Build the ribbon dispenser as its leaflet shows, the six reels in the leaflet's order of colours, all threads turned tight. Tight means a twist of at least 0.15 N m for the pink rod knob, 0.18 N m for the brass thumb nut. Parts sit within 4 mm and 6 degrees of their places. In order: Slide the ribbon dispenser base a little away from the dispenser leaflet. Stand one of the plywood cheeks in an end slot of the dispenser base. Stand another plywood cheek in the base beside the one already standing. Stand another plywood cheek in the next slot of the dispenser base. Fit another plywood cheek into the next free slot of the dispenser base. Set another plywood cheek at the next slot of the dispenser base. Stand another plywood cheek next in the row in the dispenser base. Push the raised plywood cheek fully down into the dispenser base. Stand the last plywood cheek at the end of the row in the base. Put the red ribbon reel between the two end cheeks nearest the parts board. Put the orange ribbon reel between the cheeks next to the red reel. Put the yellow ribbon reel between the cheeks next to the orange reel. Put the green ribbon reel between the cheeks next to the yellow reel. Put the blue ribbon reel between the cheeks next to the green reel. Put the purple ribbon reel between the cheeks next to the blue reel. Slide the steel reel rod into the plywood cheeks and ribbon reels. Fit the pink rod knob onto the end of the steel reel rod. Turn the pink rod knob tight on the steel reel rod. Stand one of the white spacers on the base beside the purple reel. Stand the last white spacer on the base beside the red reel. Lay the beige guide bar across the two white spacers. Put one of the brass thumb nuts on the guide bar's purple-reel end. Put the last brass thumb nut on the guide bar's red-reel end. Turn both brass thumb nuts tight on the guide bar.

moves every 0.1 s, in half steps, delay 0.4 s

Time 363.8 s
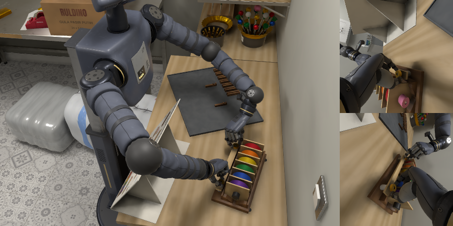C544 R544770436542589485533500595011t513527625i516562625m506544564r490541557l479541552e482665384 L565771482515590459594501535009t515469624i515433625m507455562r490458556l478458551e543715574

R498500492499458502500t501500499i500501500 L495500497500428500500t500503500i500502500m500501502r500500502l500501501
R502498494500452500500t501499499i500501500m500500501r500500502l501500501 L496498495500428500500t500504500i500501500m500501506r500502503
R501500496500452500500t501500500i500502501m500500505r499499502l500500503 L496498495498432499500i499500500m500502507r500501506l500502505
R499500497500454500500t501503500i499502501m500500509r499499508l500500507 L496500495498434499500t500499500m499500510r500500508l501502508
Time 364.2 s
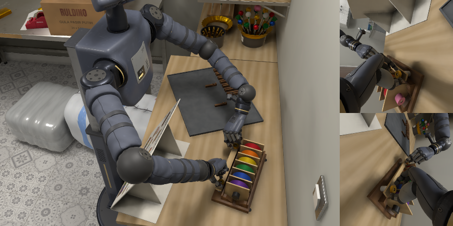C544 R543771437544590492518500598017t513522625i516565625m506544565r491541557l478539552e476670381 L564771482527590466579499562014t515472624i515430625m507455562r490459557l478458551e541716580

R501498498500460500500t501511500i499498500l500500507 L499498494498440499500t500495500i500503500
R501500498500466500500t501506500i500495500e522506510 L501498496500448500500
R501500498500480500500t501500500r500501502 L501500498500466500500t500496500m500500501r500500501
Ri500496500 Lt500496500i500498500
